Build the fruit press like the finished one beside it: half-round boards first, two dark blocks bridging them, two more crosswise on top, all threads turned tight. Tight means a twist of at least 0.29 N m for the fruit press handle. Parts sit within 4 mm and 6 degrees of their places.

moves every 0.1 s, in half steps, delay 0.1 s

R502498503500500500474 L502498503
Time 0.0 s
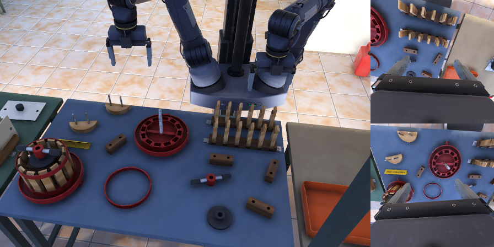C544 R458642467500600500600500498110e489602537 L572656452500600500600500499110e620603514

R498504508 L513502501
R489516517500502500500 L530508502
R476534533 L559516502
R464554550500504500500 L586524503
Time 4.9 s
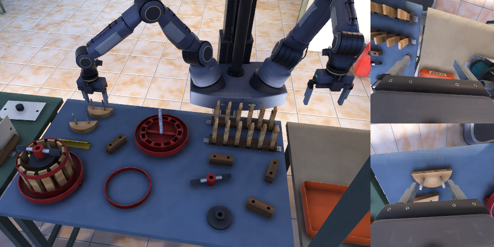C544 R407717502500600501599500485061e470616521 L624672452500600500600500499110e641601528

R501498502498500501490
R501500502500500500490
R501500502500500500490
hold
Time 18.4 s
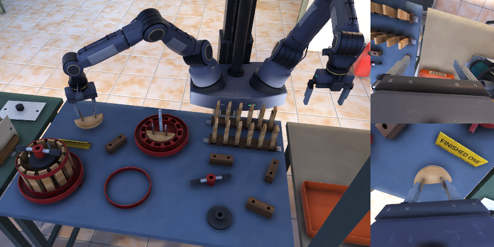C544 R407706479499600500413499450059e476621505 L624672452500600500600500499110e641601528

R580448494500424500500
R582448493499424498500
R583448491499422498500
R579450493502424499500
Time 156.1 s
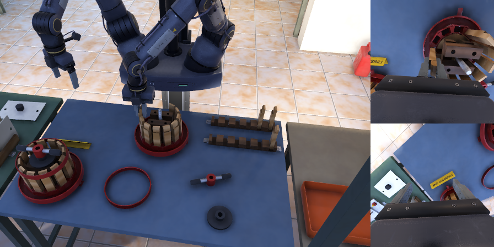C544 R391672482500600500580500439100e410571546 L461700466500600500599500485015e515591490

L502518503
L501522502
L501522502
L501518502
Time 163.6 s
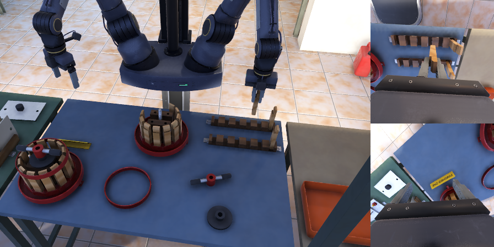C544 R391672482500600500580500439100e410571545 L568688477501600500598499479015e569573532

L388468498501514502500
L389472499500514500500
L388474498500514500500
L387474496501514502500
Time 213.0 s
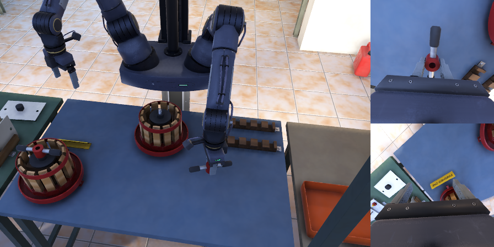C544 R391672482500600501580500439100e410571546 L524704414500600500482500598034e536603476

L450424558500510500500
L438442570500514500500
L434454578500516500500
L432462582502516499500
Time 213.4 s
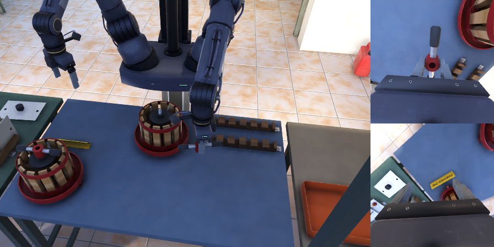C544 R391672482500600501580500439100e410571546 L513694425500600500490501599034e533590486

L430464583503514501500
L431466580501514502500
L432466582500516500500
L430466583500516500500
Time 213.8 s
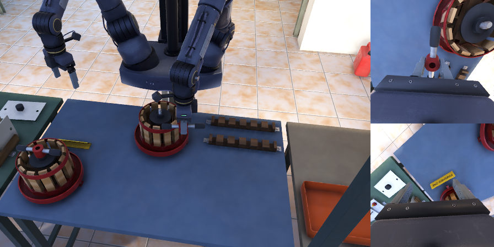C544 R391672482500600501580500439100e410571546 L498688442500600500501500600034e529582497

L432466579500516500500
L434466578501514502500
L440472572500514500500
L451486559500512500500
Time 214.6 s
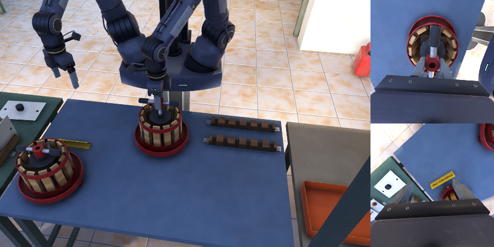C544 R391672482500600500580500439100e410571545 L479684463501600501515499599034e523577506

hold
L503498501
hold
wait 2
L503500501499500498500
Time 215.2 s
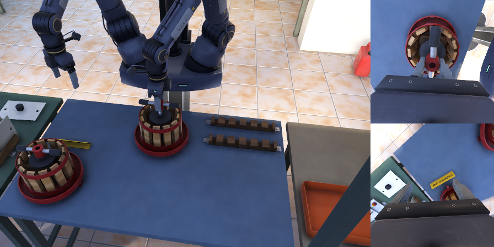C544 R391672482500600500580500439100e410571546 L479685463500600501515499599034e523578506

L503502501
L502506503
L502510503
L502510503
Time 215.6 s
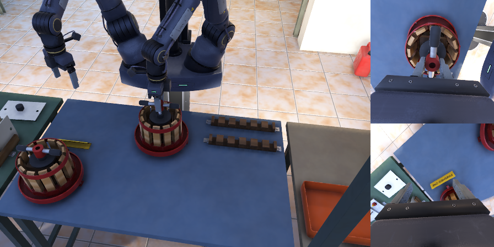C544 R391672482500600500580500439100e410571546 L479687463501600500515500599034e522578505

L503506501500502500500
L500502500500514500500
L501500502500528500500
L501500502500550500500e518506483
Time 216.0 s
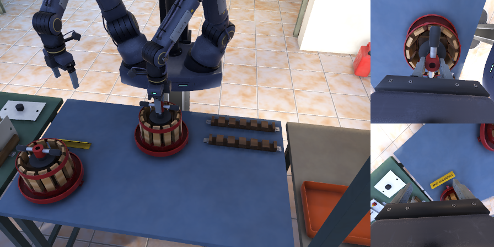C544 R391672482500600500580500439100e410571546 L480688463501600500524500597034e522578504

L501500502500570500500
L501500502500590500500
L501500502500604500500
L501500502500610500500
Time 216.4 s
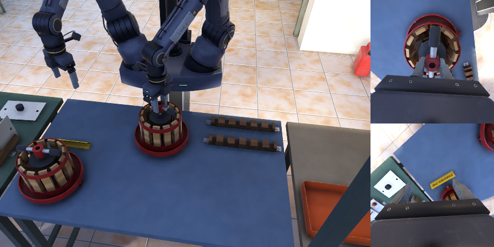C544 R391672482500600500580500439100e410571545 L480688463501600499574500567034e527580501

L502500503500610500500
L502500503500606500500
L502500503500608500500
L502500503500606500500
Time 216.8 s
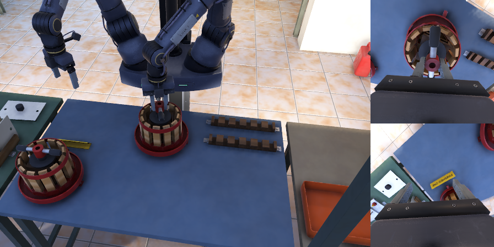C544 R391672482500600500580500439100e410571546 L479688463500600499600500497034e532582496

L505500504500606500500
L505500504500606500500e532520472
L505500504500608500500
L505500504500604500500
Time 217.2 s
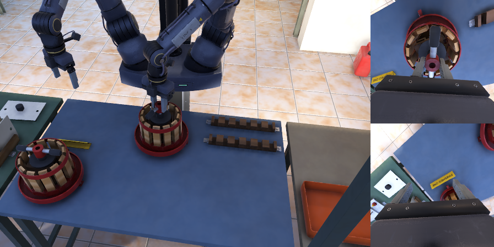C544 R391672482500600500580500439100e410571546 L479688463499600499570500429034e538585491

L507500503500604500500
L507500503500606500500
L507500503500602500500
L506500501499590498500
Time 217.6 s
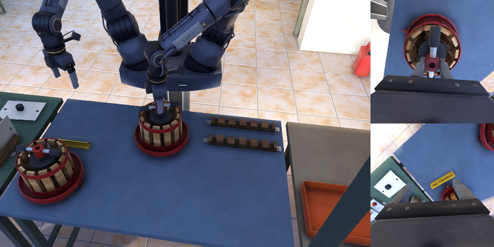C544 R391672482500600500580500439100e410571546 L479688463498600500504500400034e543589487

L507500500499574498500
L507500500499554498500
L507500500499536498500
L507498500499518498500
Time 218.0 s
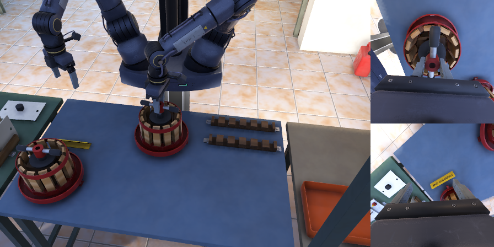C544 R391672482500600500580500439100e410571546 L479688463498600501461500408034e545592485

hold
hold
L507500500499500498516
hold
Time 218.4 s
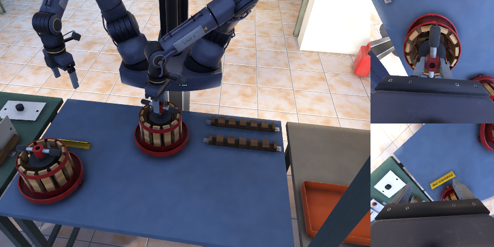C544 R391672482500600500580500439100e410571546 L479688463498600501459500409034e545592485

hold
hold
hold
L503500501500498500500
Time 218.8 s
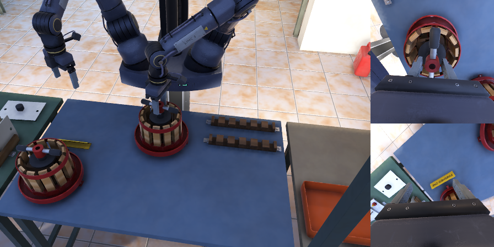C544 R391672482500600500580500439100e410571545 L480689463499600500459500409050e545592485

L501496502
L501482502
L502464503
L508456504
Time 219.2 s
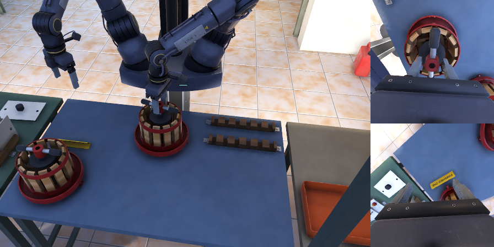C544 R391672482500600500580500439100e410571545 L480685463499600500460500408050e546591486

L520458508500500500460
L545474518499500498460e540482528
L567490528499500498460
L563510526
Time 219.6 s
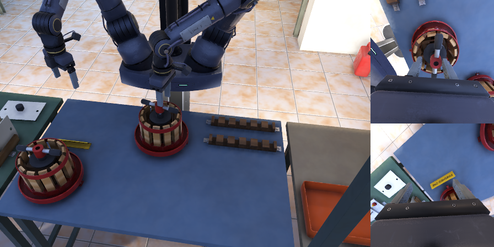C544 R391672482500600501580500439100e410571546 L487680466499600500460500408034e553587492

L544524519502500499465
L523532509
L509532503
L505528497
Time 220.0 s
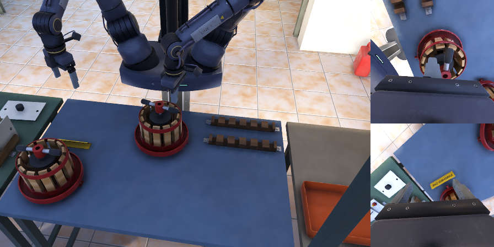C544 R391672482500600500580500439100e410571545 L493686468500600501460500408000e556587493

L504520488
L503512464
L497504442
L477500426
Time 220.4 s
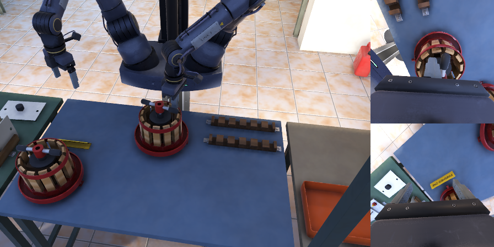C544 R391672482500600500580500439100e410571546 L493689461500600501460501408000e555590489

L453500423
L425500442
L408498467
L403498507
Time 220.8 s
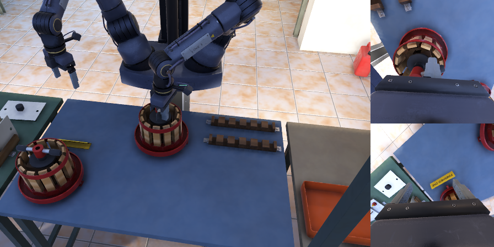C544 R391672482500600500580500439100e410571546 L480689449500600501460501408000e544597480

L408500539
L430500571e452496503
L459500587e474486512
L495498597e499472524
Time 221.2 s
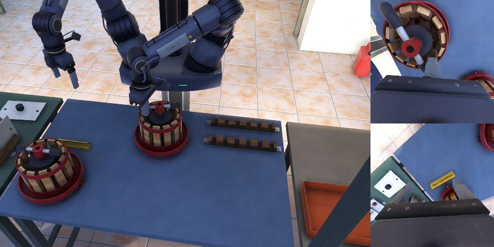C544 R391672482500600500580500439100e410571546 L465689460501600500460501408000e533597480

L526498596e521464532
L559500581e545462535
L583500555e564466534
L598500521e576474531
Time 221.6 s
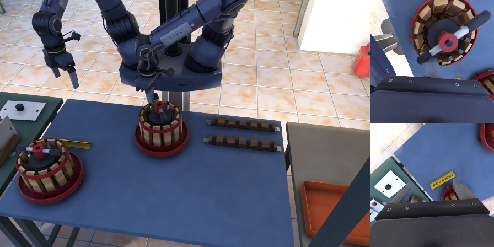C544 R391672482500600500580500439100e410571546 L475689476500600500460500408000e541590487

L600500488
L589500453
L566500430
L534500410
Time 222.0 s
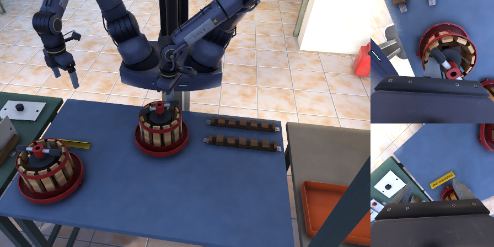C544 R391672482500600500580500439100e410571545 L492689469500600500460500408000e554588491

L501500403
L465500411
L437500427
L413500459
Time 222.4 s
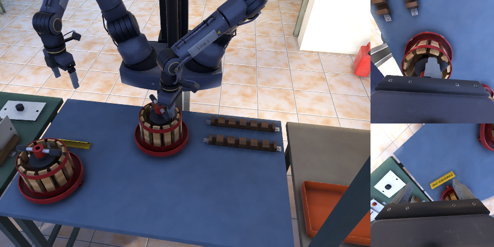C544 R391672482500600500580500439100e410571546 L487690451500600501460501408000e549596482

L403500492
L405500530
L419500559e443504497
L449500582e466490511
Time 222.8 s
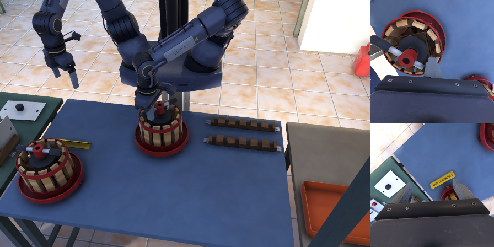C544 R391672482500600500580500439100e410571546 L468690454500600501460501408000e535599479

L476498598e486476522
L516498600e513464530
L549498588e535462532
L577500564e558464533
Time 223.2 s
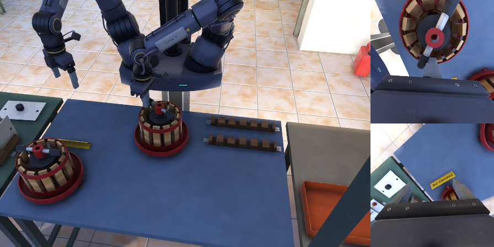C544 R391672482500600500580500439100e410571546 L469690473500600500460500408000e536592484

L595500538e571470534
L601502500e579480529
L596500467e574492521
L575500436e555508504
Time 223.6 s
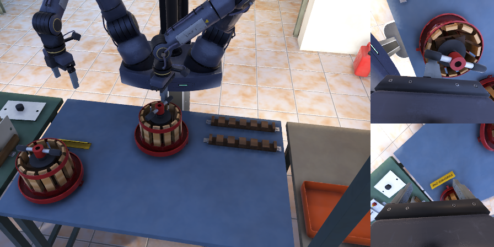C544 R391672482500600500580500439100e410571546 L487690474500600500460500408000e551588490

L549500415
L511502404
L478500406
L445500421
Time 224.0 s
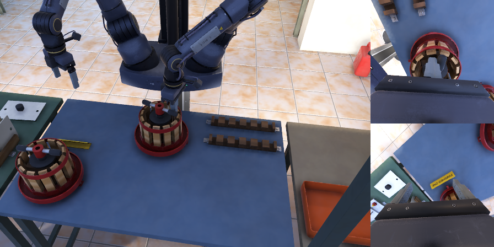C544 R391672482500600500580500439100e410571546 L491691456500600501460501408000e553593485

L420500445
L403500481
L401500513
L415498549
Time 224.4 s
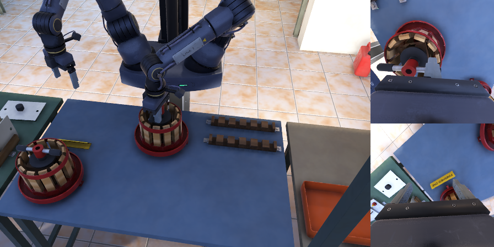C544 R391672482500600500580500439100e410571546 L474691450500600501460501408000e539599478

L435500575
L468498593e481480518
L501500603e504470524
L539498592e529464529
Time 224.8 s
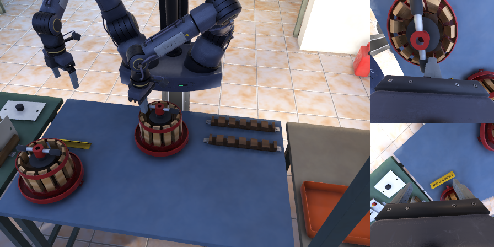C544 R391672482500600500580500439100e410571546 L465691466500600500460500408000e533595482

L567500578
L590500545
L598500514
L597500476
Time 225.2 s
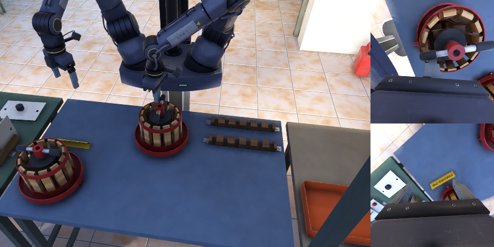C544 R391672482500600500580500439100e410571545 L481691477500600500460500408000e545588489

L583500447
L558500421
L527500410
L498500415
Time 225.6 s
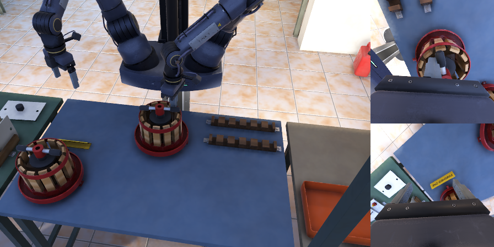C544 R391672482500600500580500439100e410571545 L493691463500600501460501408000e554591488

L481500431
L474500455
L475500473
L485498488
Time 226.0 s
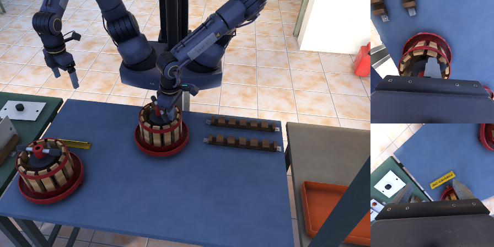C544 R391672482500600500580500439100e410571546 L489692452500600501460501408000e550595483

hold
hold
hold
hold
L487500494
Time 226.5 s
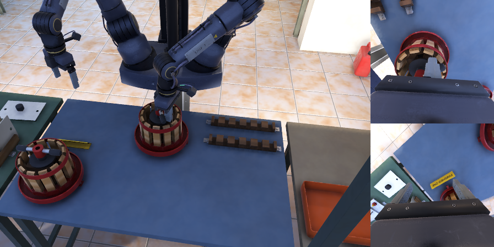C544 R391672482500600500580500439100e410571546 L488691451500600501460501408000e550595482

L469500487
L445500486e463522477
L430500496e451524477
L418500518
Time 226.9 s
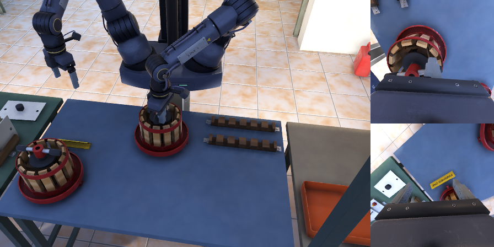C544 R391672482500600500580500439100e410571546 L478692449500600501460501408000e542599478

L420500542
L438498555
L460500563
L484500552
